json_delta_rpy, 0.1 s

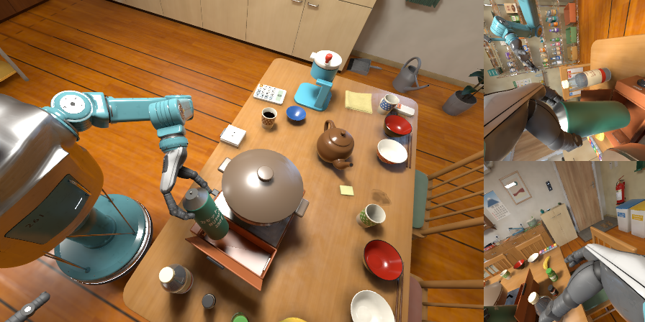R 517 -145 318, 39 79 -47, 84 -51 -18, 96, tips 15 -12 123, 21 106 124, 4 106 125. L 587 168 254, 80 -9 -59, 11 99 0, 59, tips 15 -10 125, 21 -85 125, 4 -83 125. Camera 751 18 780, -19 50 -85, 91 42 5

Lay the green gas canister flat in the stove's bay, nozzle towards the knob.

{"left": {"position": {"x": -0.2, "y": 0.2, "z": -13.6}, "rotation": {"roll": 0.0, "pitch": 0.1, "yaw": 0.2}, "grip": 0.46}}
